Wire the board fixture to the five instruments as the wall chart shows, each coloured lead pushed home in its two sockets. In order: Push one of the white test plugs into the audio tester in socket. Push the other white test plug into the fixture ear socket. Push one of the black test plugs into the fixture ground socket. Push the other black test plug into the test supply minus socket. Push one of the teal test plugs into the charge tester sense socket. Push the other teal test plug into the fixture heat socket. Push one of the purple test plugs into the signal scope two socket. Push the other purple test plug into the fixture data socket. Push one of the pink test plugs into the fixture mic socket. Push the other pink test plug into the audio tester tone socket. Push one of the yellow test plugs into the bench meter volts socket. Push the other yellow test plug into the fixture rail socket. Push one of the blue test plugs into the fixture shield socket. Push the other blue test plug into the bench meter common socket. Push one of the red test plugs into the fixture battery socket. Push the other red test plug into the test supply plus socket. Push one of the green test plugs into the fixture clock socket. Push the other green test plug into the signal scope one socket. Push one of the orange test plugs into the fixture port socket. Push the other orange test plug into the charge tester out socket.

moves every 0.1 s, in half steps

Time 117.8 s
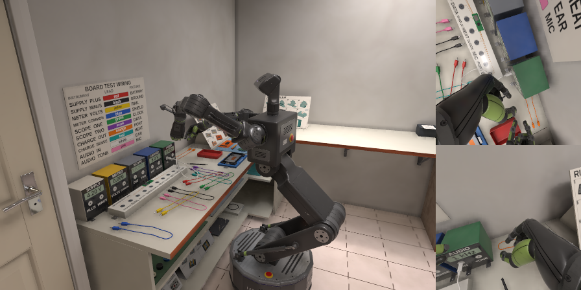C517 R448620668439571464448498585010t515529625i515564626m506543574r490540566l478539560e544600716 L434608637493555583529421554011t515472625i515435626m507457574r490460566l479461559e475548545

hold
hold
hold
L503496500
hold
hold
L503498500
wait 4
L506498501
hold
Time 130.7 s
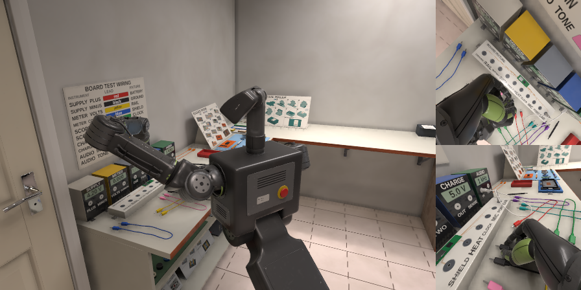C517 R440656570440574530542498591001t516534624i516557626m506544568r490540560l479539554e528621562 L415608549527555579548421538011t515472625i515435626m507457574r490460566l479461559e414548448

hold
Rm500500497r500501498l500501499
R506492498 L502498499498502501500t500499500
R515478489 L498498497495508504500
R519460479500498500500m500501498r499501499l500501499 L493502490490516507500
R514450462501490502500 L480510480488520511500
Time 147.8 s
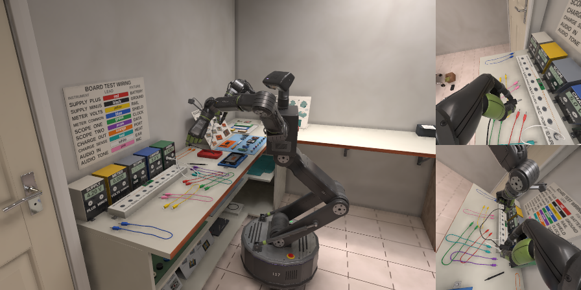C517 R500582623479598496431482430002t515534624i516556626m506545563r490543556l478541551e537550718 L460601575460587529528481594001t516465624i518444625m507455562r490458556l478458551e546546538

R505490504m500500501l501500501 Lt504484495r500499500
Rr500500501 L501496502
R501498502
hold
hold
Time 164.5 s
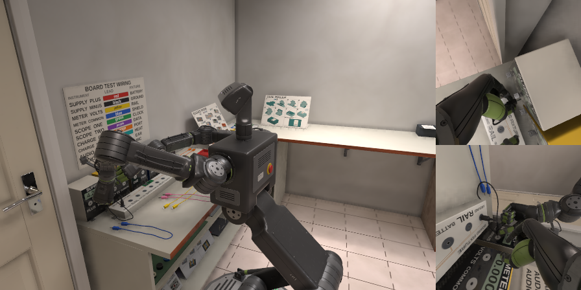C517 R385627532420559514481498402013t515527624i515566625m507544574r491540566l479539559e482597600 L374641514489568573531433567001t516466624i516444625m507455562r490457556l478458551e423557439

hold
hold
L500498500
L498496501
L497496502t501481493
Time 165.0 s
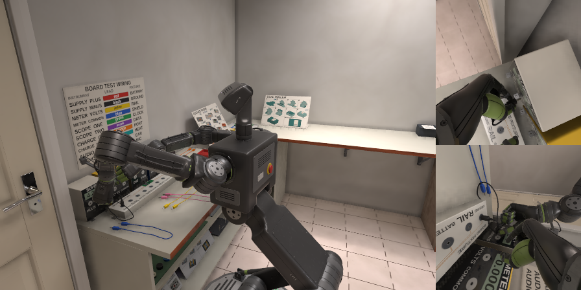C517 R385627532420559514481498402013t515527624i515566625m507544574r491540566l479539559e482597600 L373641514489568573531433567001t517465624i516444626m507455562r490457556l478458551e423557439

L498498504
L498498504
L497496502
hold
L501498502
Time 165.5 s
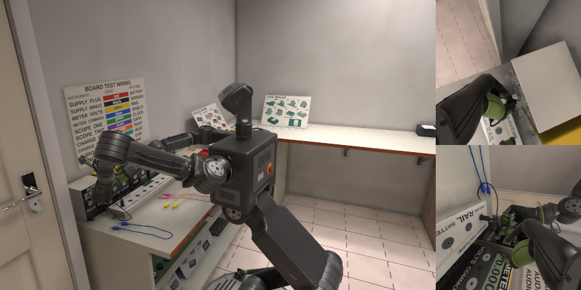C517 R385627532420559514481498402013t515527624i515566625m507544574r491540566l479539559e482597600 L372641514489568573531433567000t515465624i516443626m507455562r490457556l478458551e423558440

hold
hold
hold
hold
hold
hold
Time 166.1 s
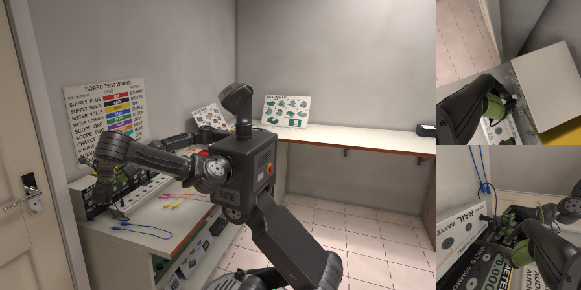C517 R385627532420559514481498402013t515527624i515566625m507544574r491540566l479539559e482597600 L372641514489568573531433567000t515465624i516443626m507455562r490457556l478458551e423558440

L499496506t504478491i504523489m500500501
L499496508t505467483i507534481l500500501
L499496508t506465482i507536479
L496494508t506464481i507537478
Ll501500500
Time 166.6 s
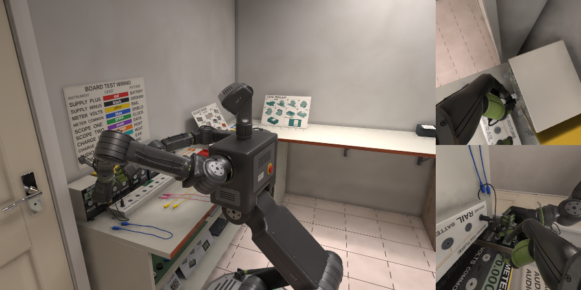C517 R385627532420558514481498402013t515527624i515566625m507544574r491540566l479539559e482597600 L371641515489568573531433567000t515463624i516443626m507455563r490457556l478458551e422558442

L496494505
L497494502
L497492502
L498494507
L497496510
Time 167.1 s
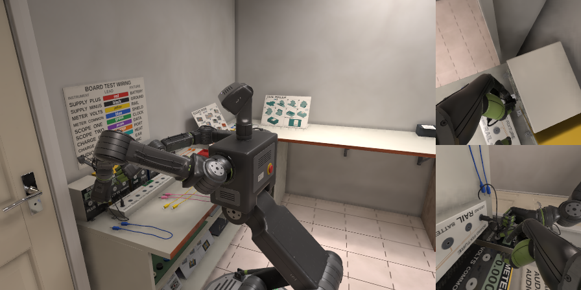C517 R385627532420558514481498402013t515527624i515566625m507544574r491540566l479539559e482597600 L371641515489568572531433568000t515463623i516443626m507455563r490457556l478458551e422558442

L498496511
L497494512
hold
L495492511
hold
hold
Lt506466482m500500499
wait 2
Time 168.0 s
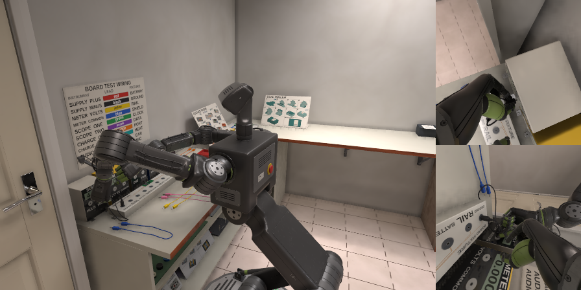C517 R385627532420558514481498402013t515527624i515566625m507544574r491540566l479539559e482597600 L371641516489568572530433568000t515463623i516443626m507455562r490457556l478458551e422558443

L494492512
L492490513
L491492514
hold
L489492513
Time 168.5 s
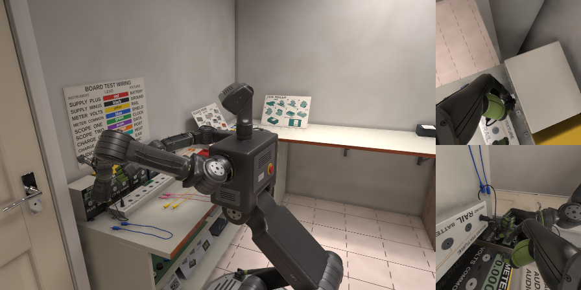C517 R385627531420558514481498402013t515527624i515566625m507544574r491540566l479539559e482597600 L370641516489569572530433568000t514462623i516443626m507455562r490457556l478458551e421558444

L488492511
L491490512
hold
L495490511
L497490512
hold
Lt507467483i509539477
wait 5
L498494507t504483493i504522491
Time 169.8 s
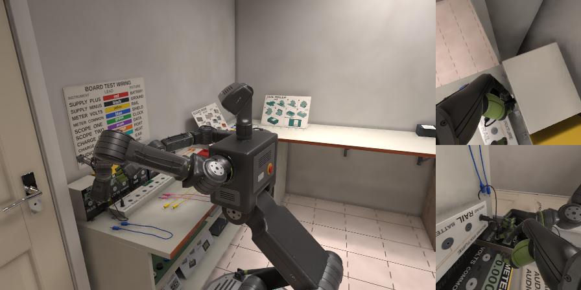C517 R385627532420558514481498402013t515527624i515566625m507544574r491540566l479539559e482597600 L369640516489569572530433568000t515462623i516442626m507455562r490457556l478458551e421558444

L501494502t500501500i500501500
L503496500t500502500i500498500
L502496499t500504500i499496500
L503498498t500508500i499492499m500500502r500501502l500501501
Lt500509501i499493499m500503504r500500504l501502505
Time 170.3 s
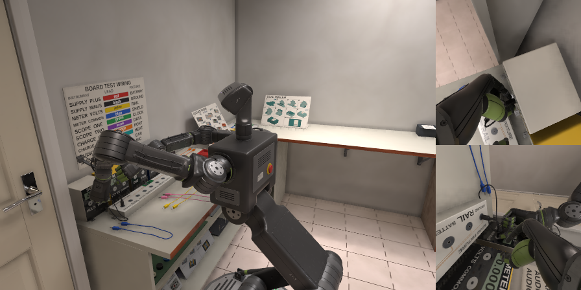C517 R385628532420559514481498402013t515527624i515566625m507544574r491540566l479539559e482597600 L369640516489568573531433567006t515467623i515437626m507455563r490457556l478458551e422558442

Lt500505501i500496499m500501506r500501505l500501503
Lm499501508r500501503l501502504
Li500501500r500503504l501502503
Lm500500505
R506496501t500501500 L504494499r500501503l500500502
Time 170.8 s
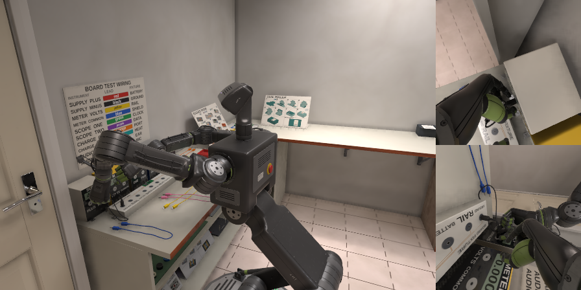C517 R385627532420559514481498402013t515527624i515566625m507544574r491540566l479539559e482597600 L369641516489568573531433567012t515472624i515433625m506457572r490460563l479462557e422558442

R523484501t501506499i501495499m500500499 L504474492i500501500m500500502r500500502
R546472501t500501500i500499500m499500500 L505452484r500500502l500500501
R573470508501498502500t501505499i501495499m500500499 L508434484r500500502l500500502
R590474518504496499500t500498500i499501500m500500501e540480555 L510426490
R579486524515486497500 L507438500503502500500
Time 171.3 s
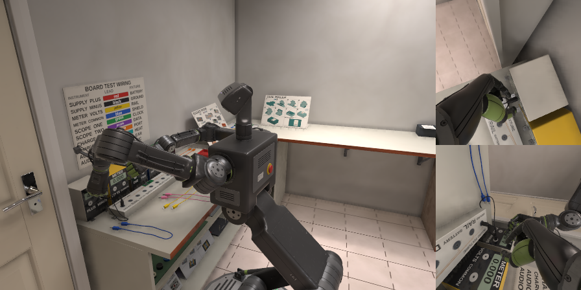C517 R399622533420558514483499402006t515532624i516562625m507544574r491540566l479539559e488595609 L370628512489568573531433567012t515472624i515434625m506457574r490460566l478461560e426555436

R558498522527474493500 L504458505
R547504520533468491500i500501501 L501470504504500499500
R547506520533466491500 L502472509504500499500
R551508522533468491500 L503472510506500501500
R552510524533468488500 L505472514
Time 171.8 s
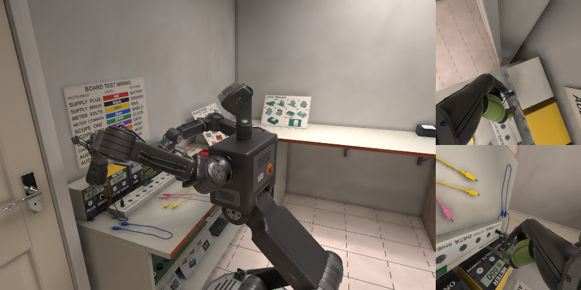C517 R413623539421560509511528405010t515529624i515565626m507544575r491540566l479539559e495583614 L370619514489564576532430564012t515472624i515434625m506457574r490460566l478461560e428553435

R549512526535468487500 L505474514504502499500
R548512525532468486500 L503474515504502499500
R548514525532470486500 L503478515504500499500
R546514526534470485500 L503478518504500502500
R546516526533470484500e498480494 L503478518504500502500
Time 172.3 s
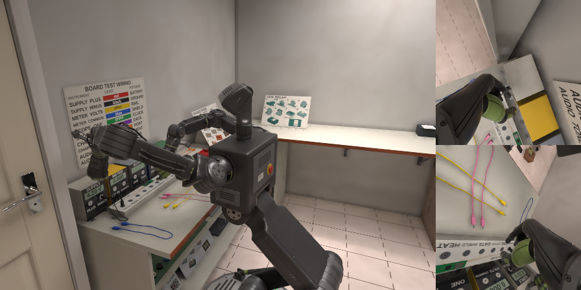C517 R427628546427568506542552425010t515529624i515565626m507544575r491540566l479539559e497578615 L371613518490562578532428561012t515472624i515434625m506457574r490460566l478461560e428552437

R545516524531468482500e497478492 L503478518504500499500
R543516525530468483500 L503482518504502499500
R542518526530470483500 L503484518
R541518525530470483500 L503484518503500500500
R539518523529468482500 L503484518504500499500
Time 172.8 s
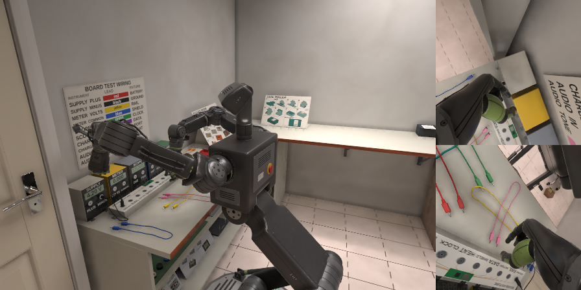C517 R438633552437577507569560459010t515529624i515565626m507544575r491540566l479539559e496574613 L371608523490559580532426559012t515472624i515434625m506457574r490460566l478461560e428550439

R538518522530468480500 L503484518504500499500
R535516521529468482500 L503484518503500500500
R535516521527468480500e485486479 L505486516504502502500
R535516521527468480500 L505488516506502501500
R533516518526468481500 L503488515
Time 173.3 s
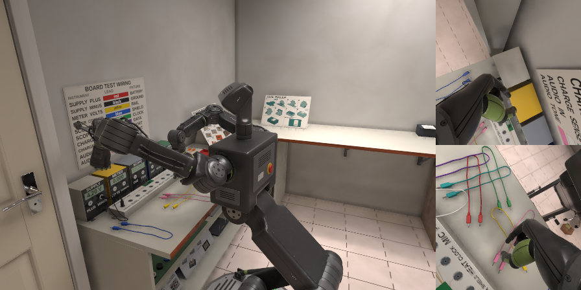C517 R448639558450586511586551499010t515529624i515565626m507544575r491540566l479539559e492571608 L371605528491556583533423555012t515472624i515434625m506457574r490460566l478461560e427549441

R531514519526468481500 L502488516503500500500
R530514520526466481500 L502488516503500500500
R527514517524466482500 L502488513503500500500
R520510510518476487500 L504490509503500500500
R512504506511486492500 L504494505
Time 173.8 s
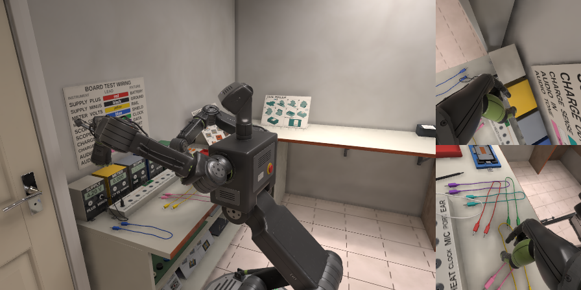C517 R456643563460590517588533534010t515529624i515565626m507544575r491540566l479539559e488571603 L371602531491554584533422553012t515472624i515434625m506457574r490460566l478461560e427549443

R508500504506492495500 L502496503
hold
hold
hold
B500496502
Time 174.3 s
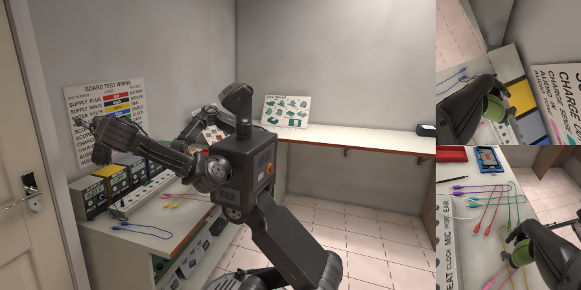C517 R456643563462591518588530538010t515529624i515565626m507544575r491540566l479539559e487571602 L371602532491553584533422553012t515472624i515434625m506457574r490460566l478461560e427549444

B500486508
L505496504500500500500 B500472515
B501458522
B502448528
B502443531
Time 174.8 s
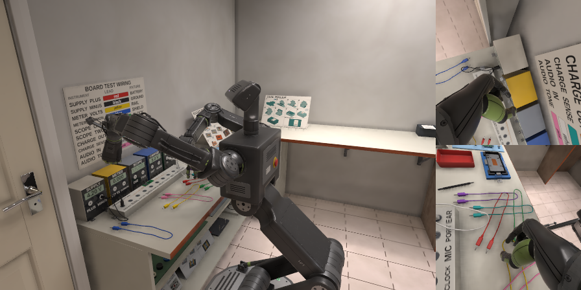C517 R462643574460591515585530544010t515529624i515565626m507544575r491540566l479539559e490571615 L379602537486553583529422555012t515472624i515434625m506457574r490460566l478461560e440548453

B502443531
B501447529
B501455525
B501466519
B501480511
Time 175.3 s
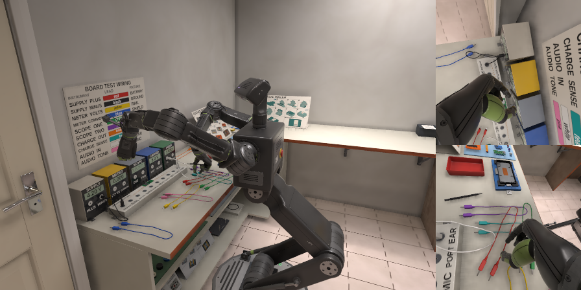C517 R469643591459591511580530552010t515529624i515565626m507544575r491540566l479539559e492571633 L390602546477553581523422558012t515472624i515434625m506457574r490460566l478461560e459549467

hold
hold
hold
hold
hold
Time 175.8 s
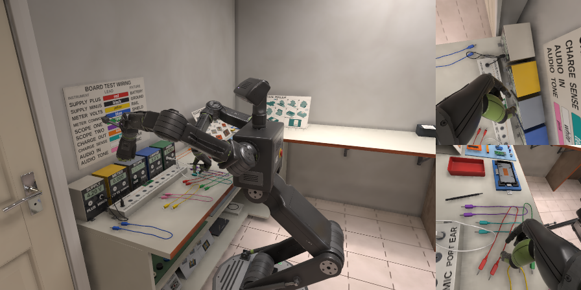C517 R468643590459591511580529553010t515529624i515565626m507544575r491540566l479539559e492571634 L389602544477553582523421557012t515472624i515434625m506457574r490460566l478461560e460549467

hold
hold
hold
R509492506506494498500
R517484517511486495500
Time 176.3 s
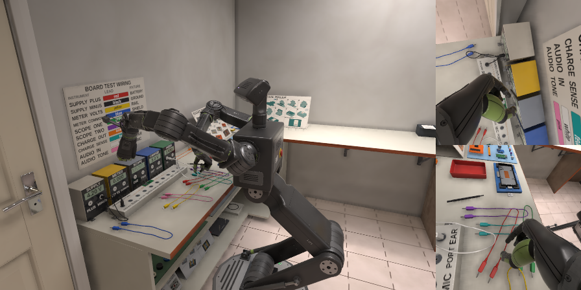C517 R470642592460591512578527556010t515529624i515565626m507544575r491540566l479539559e492570634 L390602545477553581523422558012t515472624i515434625m506457574r490460566l478461560e460549468

R528476529516478491500 L504496502
R537472537522472489500
R538478539523470488500
R537490537523470488500e508468491
R532510531522470489500e503468478
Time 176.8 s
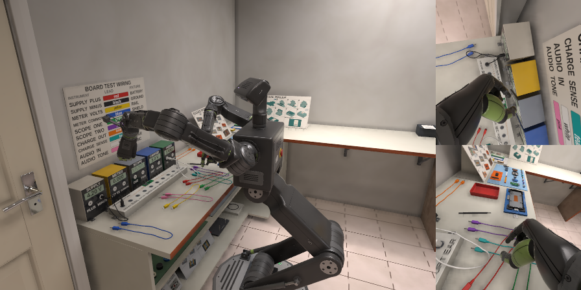C517 R479638601465591520562506578010t515529624i515565626m507544575r491540566l479539559e495564635 L390602545477553581523422558012t515472624i515434625m506457574r490460566l478461560e460549468

R528530524517474490500e492492476
R517538517511484495500
R509532508
R504518502502500499500
R503504500
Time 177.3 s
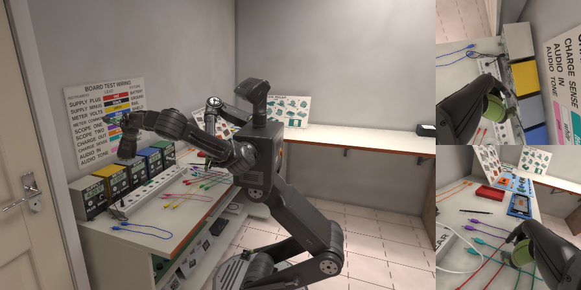C517 R482646604467591524554498584010t515529624i515565626m507544575r491540566l479539559e493565631 L390602545477553581523422558012t515472624i515434625m506457574r490460566l478461560e460549468

hold
hold
hold
R500506503
R498516504
R499528506
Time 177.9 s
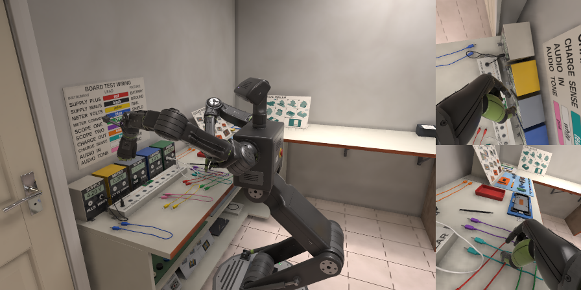C517 R482648605467591524554498584010t515529624i515565626m507544575r491540566l479539559e492567631 L390602545477553581523422558012t515472624i515434625m506457574r490460566l478461560e460549468

R496534508
R488530514
R481522519498500501500
R475510521
R471502521
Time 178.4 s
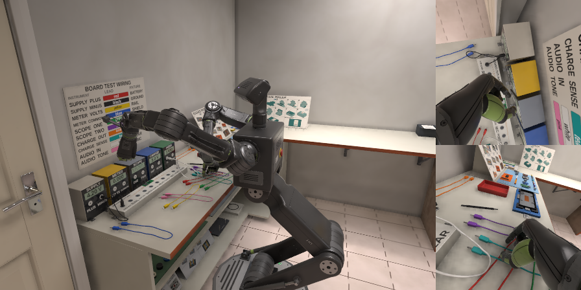C517 R477655608467591523554498584010t515529624i515565626m507544575r491540566l479539559e491571633 L390602545477553581523422558012t515472624i515434625m506457574r490460566l478461560e460549468

R468498521
R468498521
R468498524
R469498522
R477498517
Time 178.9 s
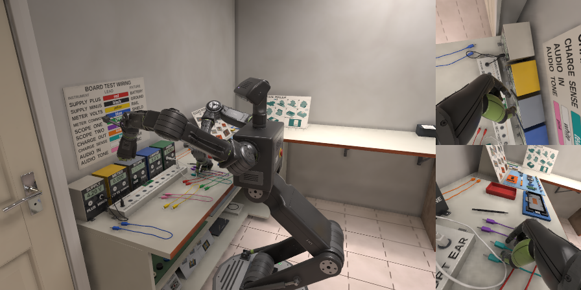C517 R468655614467591523554498584010t515529624i515565626m507544575r491540566l479539559e493571636 L390602545477553581523422558012t515472624i515434625m506457574r490460566l478461560e460549468

R487498509
R496498505e500494497
hold
hold
hold
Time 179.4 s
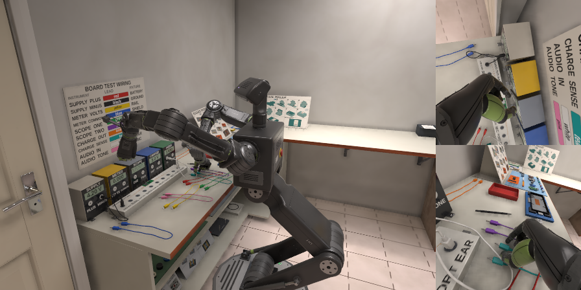C517 R466655616467591523554498584010t515529624i515565626m507544575r491540566l479539559e493571636 L390602545477553581523422558012t515472624i515434625m506457574r490460566l478461560e460549468

hold
R501500502
R500502500
R500506500
R501508502
R501508502
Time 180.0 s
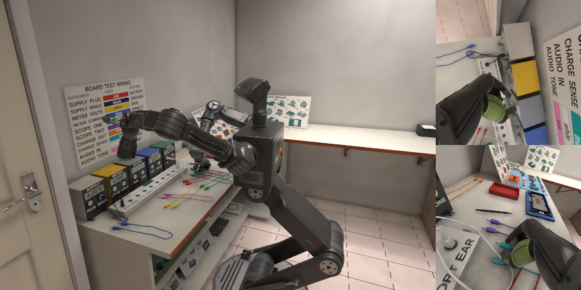C517 R465656616466591523554498584010t515529624i515565626m507544575r491540566l479539559e493571636 L390602545477553581523422558012t515472624i515434625m506457574r490460566l478461560e460549468

R503498500
R502498503
hold
hold
hold
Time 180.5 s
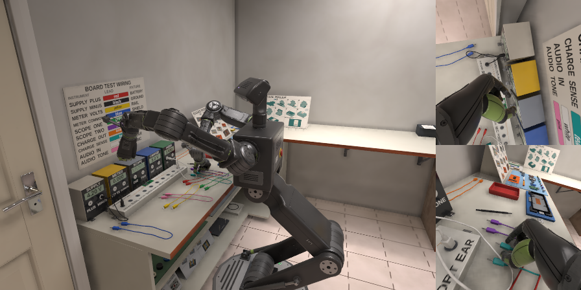C517 R465656616466591523554498584010t515529624i515565626m507544575r491540566l479539559e493571636 L390602545477553581523422558012t515472624i515434625m506457574r490460566l478461560e460549468

hold
Rt499500501
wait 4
Rt499506500i500494500
hold
Rt500507500i501493500
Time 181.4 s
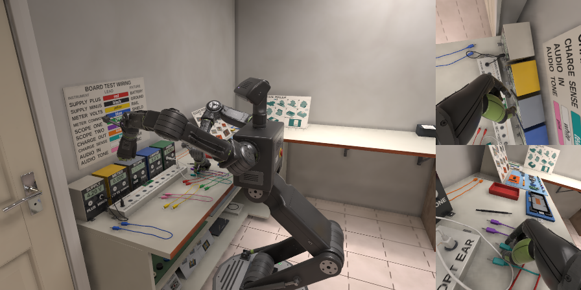C517 R465656616466591523554499584004t515533625i515560626m507544575r491540566l479539559e493571636 L390602545477553581523422558012t515472624i515434625m506457574r490460566l478461560e460549468

Rt500507499i501493499
Rt499507499i500496500
Rt500508498i501493498m500500499
Rt500515495i502486495m500500497r499500498l500500498
Rt501521492i503480492r500500497
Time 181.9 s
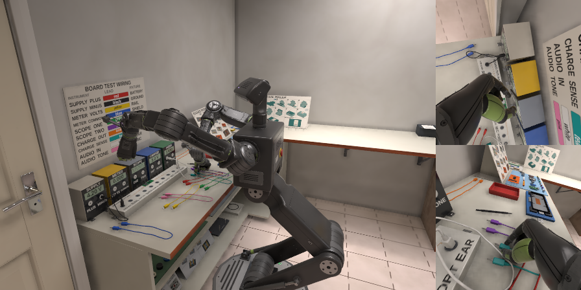C517 R465656616466591523554498584000t516535625i516557626m507544573r490540565l479539558e493571636 L390602545477553581523422558012t515472624i515434625m506457574r490460566l478461560e460549468

Rm500500497l501500497
Rt501520493m500500497r500500497
Rm500500497r500500497l501501497
Rm500500497
Rm500500497r500500497l500500498
Rm500500497l500500498
Rm500500497r500501497l500500498
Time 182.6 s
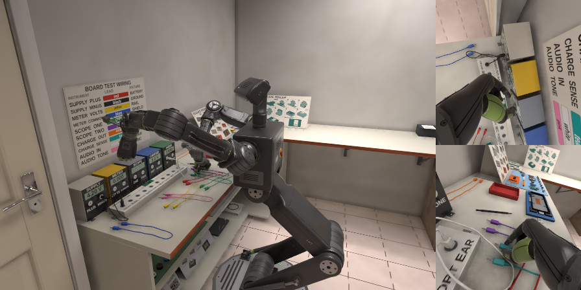C517 R465656616466591523554498584000t516536625i516557626m507544566r491540559l479540553e493571636 L390602545477553581523422558012t515472624i515434625m506457574r490460566l478461560e460549468

hold
R503498500m500500497l500501498
R503494500r499501499 L504496499
R503488500t501516494i503484494m500501498 L507494500
R503482500498502504500t501511497i502489497r499501499l500501499 L509494498
R503474500498502507500t501510497i502490497r500502499l500501500 L510494497
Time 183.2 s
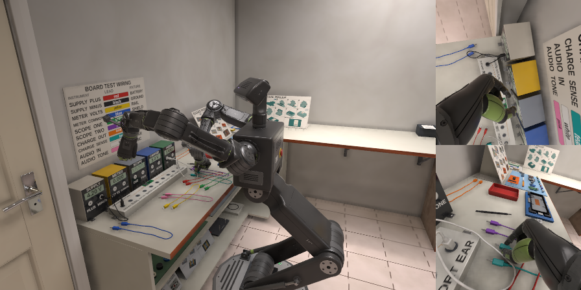C517 R466654616466591523554499584000t515536625i516557626m507545563r490541557l478541551e494570637 L390601545477553581523422558012t515472624i515434625m506457574r490460566l478461560e461548467

R506468501496500508500r500501500 L510492497
R509462498494500509500m500500501 L513490498
R509458498494502509500t501511497 L516492495
R509450496494502512500 L518492494
R512444496493502515500 L518490494
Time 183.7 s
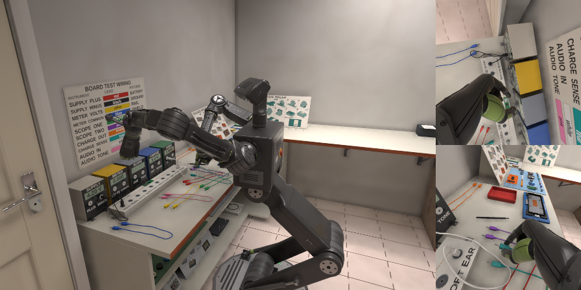C517 R467643615458589519555508583001t515536625i516558626m507545564r490542557l478542551e499563641 L394600543477553582523421558012t515472624i515434625m506457574r490460566l478461560e463548465

R512436496492502516500 L518490494
R514432495490502517500e541456519 L520490493
R515426494490502520500 L521490492
R517422493488504521500 L524492492
R518420491487504522500i501489496 L522492493
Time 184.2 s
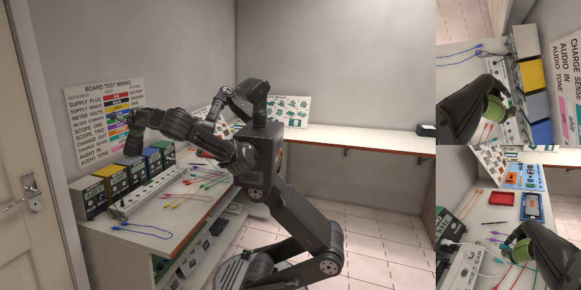C517 R470624613443581512554526580001t515536625i516558626m507545564r490542557l478542551e511552647 L399598541477553582523421557012t515472624i515434625m506457574r490460566l478461560e466547461

R520418493487502522500t501512496i501488496 L521496492
R520416493489502523500t501511497i501489497e557462517 L521496492
R520418493489502523500t501512496i502488496e557464513 L522498493
R518418491490502520500t501510497i502489496e554472513 L521500492
R518418491489502518500e553478511 L521502492
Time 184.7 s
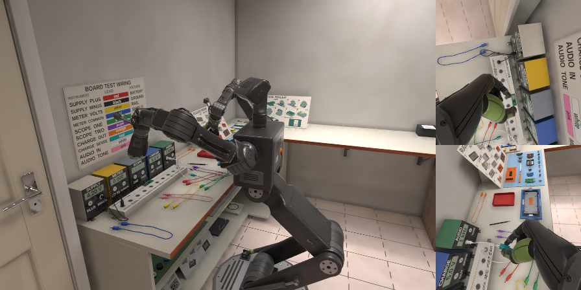C517 R474601610427568505547545575001t515536625i516557626m507545564r490542557l478542551e527543652 L404598539477553582523421557012t515472624i515434625m506457574r490460566l478461560e469547457

R518418491490502517500t501512496i502488496e550478508 L521502492
R518418494490502517500t501511497i501490497e546482506 L520502493
R515422494492502516500e542484504 L520506493
R514426495492502513500i502489497e536484498 L518506494
R512432496494502512500 L515504494
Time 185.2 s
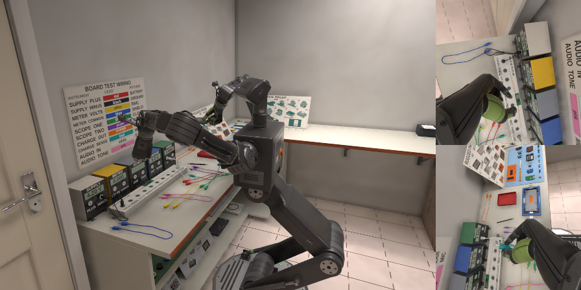C517 R478578607418557501541558570001t514536625i516558626m507545564r490542557l478542551e539538653 L409599537477553582523421557012t515472624i515434625m506457574r490460566l478461560e471549453

R510438497495502511500 L514504495
R509444498496502508500 L514504495
R508450497496500505500 L513504498
R506458498498500504500 L510504497
R504464499498500504500e515492494 L509504498
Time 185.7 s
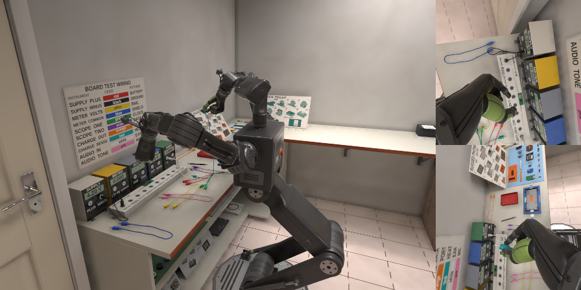C517 R481564606414551500538563568001t514536625i516558627m507545564r490542557l478542551e544535652 L412601535477553582523421557012t515472624i515434625m506457574r490460566l478461560e473549450

R503470500 L506502498
R503476500 L506500498
R503484500501500502500 L504500499498500501500
R503490500 L503500500
R501494502
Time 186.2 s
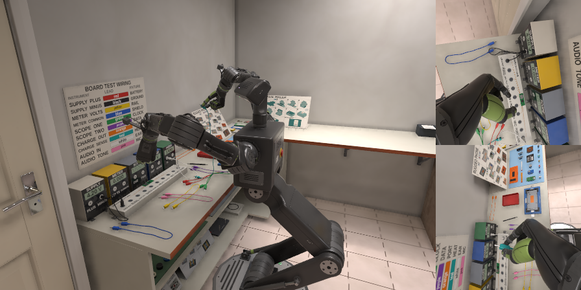C517 R481558606413550500537564568001t514536625i516558627m507545564r490542557l478542551e546534651 L413602535477553582523422558012t515472624i515434625m506457574r490460566l478461560e474550450

Rt503510497
hold
hold
hold
hold
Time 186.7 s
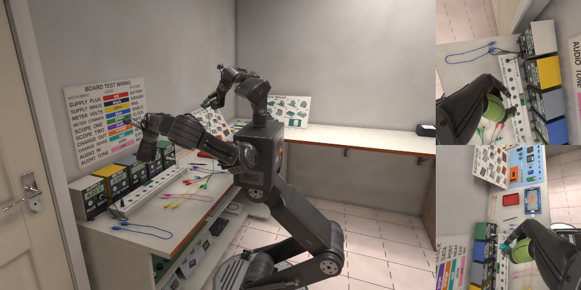C517 R481558606413550500537564568001t515536625i516558627m507545564r490542557l478542551e546534651 L413602535477553582523422558012t515472624i515434625m506457574r490460566l478461560e474550450

hold
R501500502
hold
R501500502
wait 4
R501496502 L501496502
